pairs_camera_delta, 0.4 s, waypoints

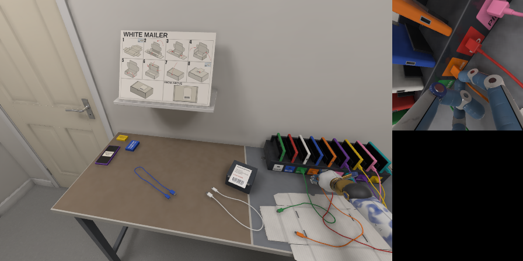R 586 215 852, 14 -1 99, -10 99 3, 15, tips 0 27 99, 9 5 144, -5 7 144. Base. Camera 727, 0 -80 -59

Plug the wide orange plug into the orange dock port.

position x=-2 y=-6 z=+9 rotation rx=+0.4 ry=-0.1 rz=-0.1 grip=-15 thumb thumb_x=+0 thumb_y=+1 thumb_z=+1 index index_x=-6 index_y=-3 index_z=-3 middle middle_x=+2 middle_y=-6 middle_z=-2 | base forward=+0 left=+0 turn_left=+0.0
